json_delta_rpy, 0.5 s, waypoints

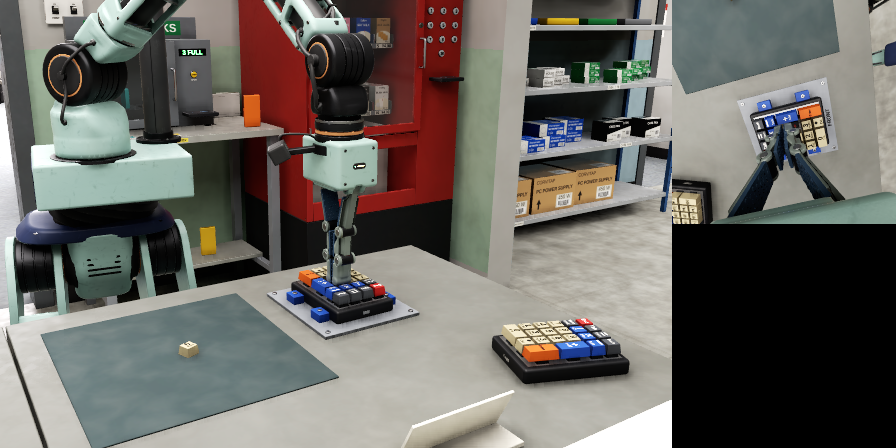R 527 269 58, 1 0 -100, -99 -15 -1, 3. Camera 1341 -91 385, -88 38 -28, 40 92 0

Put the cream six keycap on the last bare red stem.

{"arm": {"position": {"x": 0.3, "y": 0.1, "z": 0.0}, "rotation": {"roll": 0.0, "pitch": 0.1, "yaw": 0.0}, "grip": 0.05}}
